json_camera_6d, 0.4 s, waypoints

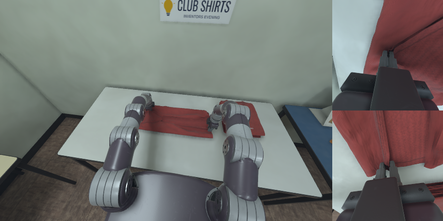R 335 142 947, -1 64 77, 14 -76 63, 14. L -136 -15 1074, 2 35 94, 3 94 -35, 5. Base. Camera 843, 0 -64 -77
{"right": {"position": [0.335, 0.142, 0.947], "rotation": [-0.990, -0.110, 0.084, 0.138, -0.761, 0.634], "gripper": 0.014}, "left": {"position": [-0.136, -0.015, 1.074], "rotation": [0.999, -0.034, -0.006, 0.030, 0.938, -0.346], "gripper": 0.005}, "base": [0.000, 0.000, 0.000]}

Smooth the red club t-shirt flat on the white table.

{"right": {"position": [0.334, 0.116, 0.924], "rotation": [-0.979, -0.161, 0.126, 0.204, -0.752, 0.627], "gripper": 0.035}, "left": {"position": [-0.137, -0.041, 1.051], "rotation": [0.993, -0.116, 0.023, 0.117, 0.928, -0.355], "gripper": 0.035}, "base": [0.000, 0.000, 0.000]}
